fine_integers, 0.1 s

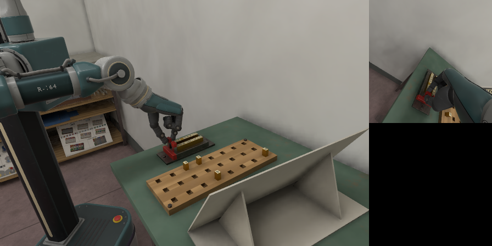R 545 -141 49, 4 -1 -100, 74 67 2, 1, tips 15 35 124, 16 57 126, 7 45 62, -10 43 55, -22 42 50. Camera 738 -672 353, -24 87 -43, 97 23 -9
54492,-14120,4948,12590,28398,132,143,1461,3469,12402,1600,5743,12550,662,4480,6239,-1046,4252,5548,-2200,4167,5037

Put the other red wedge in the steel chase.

54393,-14295,5938,12481,28495,141,485,1460,3161,12402,1550,6015,12541,659,4477,6221,-1069,4277,5517,-2126,4080,5103
